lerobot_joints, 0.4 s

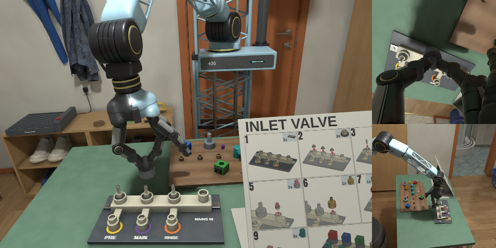R joints 30 53 20 77 -15 56 -123, 818 -231 132, -3 7 -100, -41 91 8, 9, tips 0 -18 175, 30 102 173, 0 14 177, -30 101 174. Torso joints 555. Base. Camera 1335 -63 458, -90 -10 -42, -9 99 -6
{"j1.pos": 29.8, "j2.pos": 52.6, "j3.pos": 19.7, "j4.pos": 76.7, "j5.pos": -14.6, "j6.pos": 56.3, "j7.pos": -122.7, "grip.pos": 6, "thumb_x.pos": 0.0, "thumb_y.pos": -18.4, "thumb_z.pos": 175.2, "index_x.pos": 30.3, "index_y.pos": 102.0, "index_z.pos": 173.2, "middle_x.pos": 0.0, "middle_y.pos": 13.6, "middle_z.pos": 177.4, "ring_x.pos": -30.3, "ring_y.pos": 101.2, "ring_z.pos": 173.7, "t1.pos": 555.1, "forward.pos": 0.0, "left.pos": 0.0, "turn_left.pos": 0.0}

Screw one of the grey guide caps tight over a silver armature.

{"j1.pos": 32.3, "j2.pos": 60.6, "j3.pos": 25.4, "j4.pos": 59.9, "j5.pos": -22.2, "j6.pos": 67.8, "j7.pos": -153.7, "grip.pos": 0, "thumb_x.pos": 0.0, "thumb_y.pos": -4.8, "thumb_z.pos": 169.6, "index_x.pos": 30.3, "index_y.pos": 96.2, "index_z.pos": 176.0, "middle_x.pos": 0.0, "middle_y.pos": -7.6, "middle_z.pos": 167.7, "ring_x.pos": -30.3, "ring_y.pos": 97.3, "ring_z.pos": 175.2, "t1.pos": 555.1, "forward.pos": 0.0, "left.pos": 0.0, "turn_left.pos": 0.0}
